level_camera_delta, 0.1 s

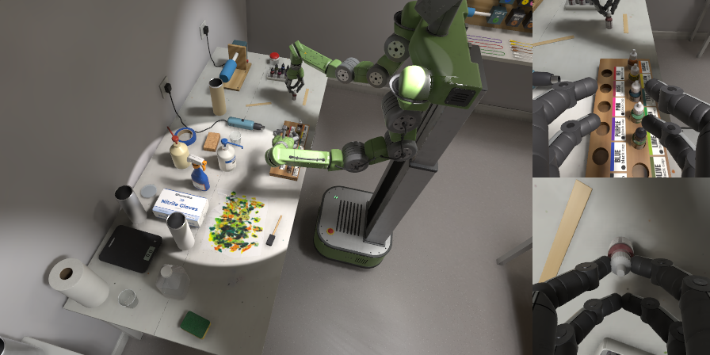R 172 1269 1519, 1 100 -1, -95 0 -30, 12, tips 19 -14 146, 18 14 146, -18 6 143, -18 -6 143. L 107 1141 1037, 22 47 85, 97 0 -25, 40, tips 19 27 147, 18 -28 147, -18 -27 147, -18 28 147. Base. Camera 1328, 1 82 58, 100 -1 0

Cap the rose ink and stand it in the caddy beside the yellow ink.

R508504500500546500488t500510496i500487495m500494497r500506497 L500500500i500500500m500500500r500499500 B500500500
